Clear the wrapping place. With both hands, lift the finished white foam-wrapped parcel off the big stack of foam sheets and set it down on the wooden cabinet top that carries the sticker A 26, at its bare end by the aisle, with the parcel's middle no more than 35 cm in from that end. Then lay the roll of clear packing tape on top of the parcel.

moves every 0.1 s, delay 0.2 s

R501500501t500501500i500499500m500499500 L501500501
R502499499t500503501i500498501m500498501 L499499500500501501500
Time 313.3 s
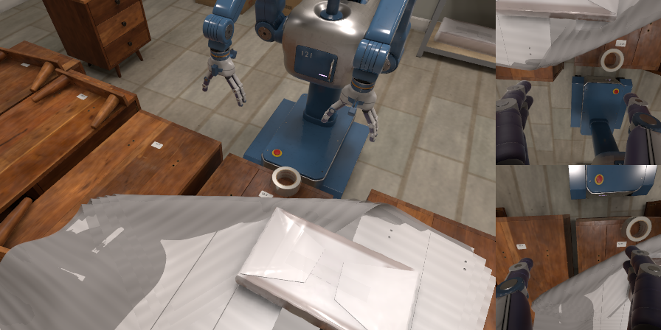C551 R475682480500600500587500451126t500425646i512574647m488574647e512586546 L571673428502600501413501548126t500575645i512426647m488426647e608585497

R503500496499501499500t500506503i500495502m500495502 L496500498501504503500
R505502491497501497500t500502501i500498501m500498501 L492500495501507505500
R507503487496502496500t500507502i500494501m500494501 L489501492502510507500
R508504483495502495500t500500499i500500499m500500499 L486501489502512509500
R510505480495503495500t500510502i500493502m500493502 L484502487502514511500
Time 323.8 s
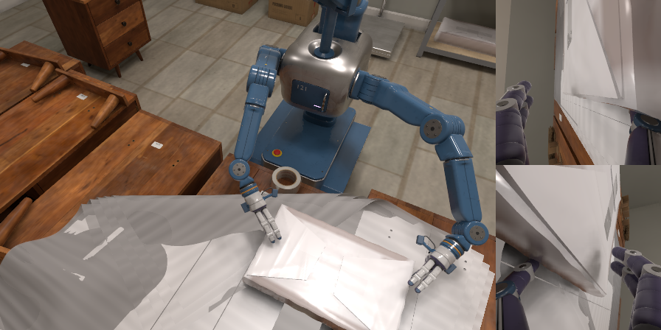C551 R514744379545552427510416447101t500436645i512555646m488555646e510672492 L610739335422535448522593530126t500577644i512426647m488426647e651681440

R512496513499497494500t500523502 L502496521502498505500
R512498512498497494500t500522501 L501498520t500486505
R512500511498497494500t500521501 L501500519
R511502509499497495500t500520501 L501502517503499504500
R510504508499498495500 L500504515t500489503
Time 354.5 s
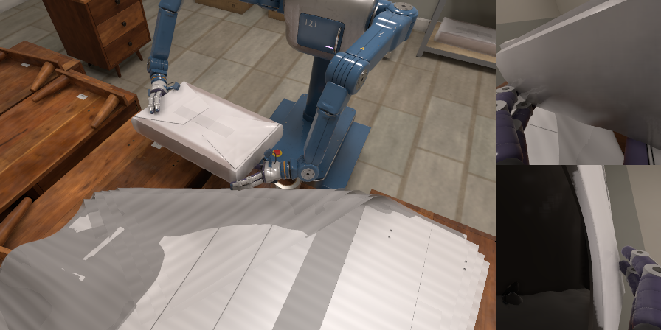C551 R413716489514535407483408463118t500431645i512568646m488566647e441627573 L483726429402521507514536592118t500563648i512420642m488435648e565641453

R482519517503508501500t500504502m500493502 L473515531497505499500t500502499m500501500
R485519513503508500500 L476515529i500516507
R488517510503508500500 L480513526m500501501
R490516508504508500500t500504503 L482512524497504498500t500501500
R492514505t500505503m500492502 L484510521
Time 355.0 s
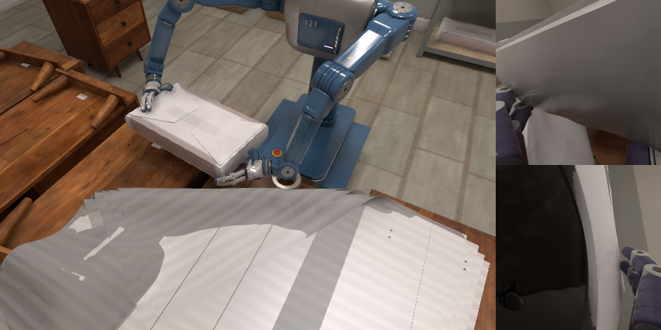C551 R401727502508536407483408464121t500430645i512568646m488568647e441638566 L471737440403521510517537591123t500566647i512418641m488434647e561654460

R495511502 L488507518t500499501i500518507m500503501
R498509500 L490505517t500495501i500521507m500506501
R499507498t500507502 L492502515t500493502i500522508m500508502
R501504497 L494499513
R503501496502505499500m500491502
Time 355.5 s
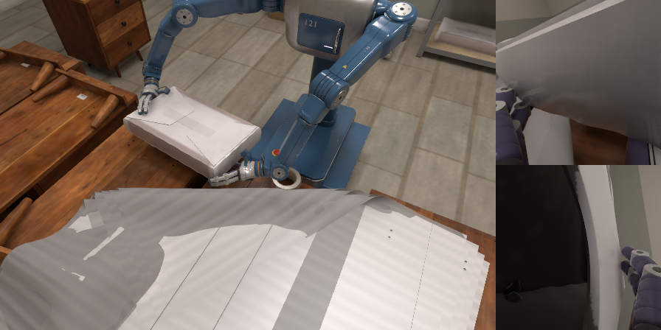C551 R396734507505537407483409463121t500430646i512568646m488569646e442647561 L466745445403521511518538591119t500564648i512420642m488434647e562664464

Rt500505502 Lt500499500i500518506m500505501
Rm500491502 Lm500504501
Lt500501500i500517506m500503501
R504499494503504499500 L499494513t500503500i500514506m500501501
R504503493 L500497517498504497500t500504499i500513505m500500501
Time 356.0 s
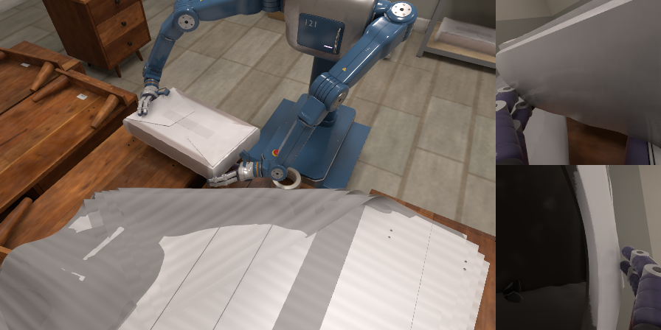C551 R396735507505536407483409463120t500431646i512568646m488568646e442648561 L465746445403521511518538591117t500562648i512422642m488435648e562665465

R504506493503503499500t500504502m500494502 L501501520498504496500t500504499m500501500
R505507494 L502502520498504496500t500501500i500514506
R504508494504503498500t500504501 L502504520498505495500t500498500i500515506m500504501
R504510494m500495501 L503505520498505494500m500504501
R504511494504503498500 L504507520498505493500i500517506
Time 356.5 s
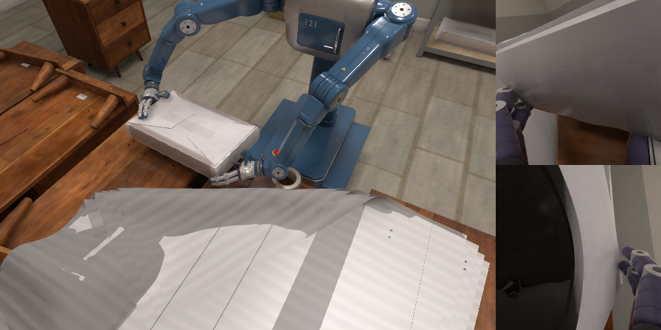C551 R395740506504538408483409462120t500431646i512568646m488566647e443652558 L468750450404525512521538590122t500566648i512421642m488433647e562665465

R504513494504503497500m500496501 L504508520497506493500m500505501
R502510495 L503506517497506493500i500516506m500504501
R503508495503503497500 L503503515498505494500m500502501
R502504497503504497500m500497501 L502500512t500501500i500513505
R499501499 L501497510499504497500t500503500i500511505m500499500
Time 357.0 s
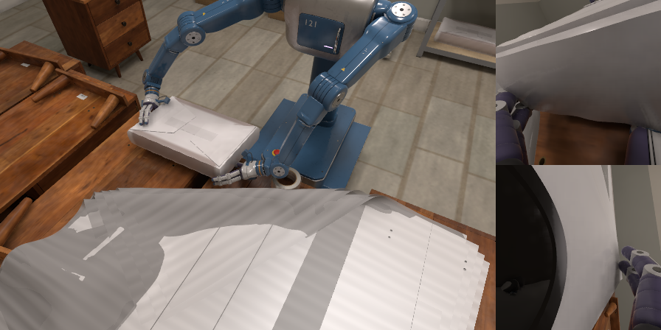C551 R395747505505541409482410459119t500431645i512568646m488566647e446661556 L471757454407533515528537588118t500565647i512424643m488436648e561665466

R496499502503506498500m500497501 L500495507t500503500m500498500
R492498505503507498500m500497501 L501494506t500504499i500508503m500498499
R490497507502507498500t500504502m500501500 L502495506499502498500t500503499i500508503
R489497508502507499500m500503499 L502495505t500501500i500509503m500501500
R489496508503508499500m500503499 L504495504500501497500i500507503
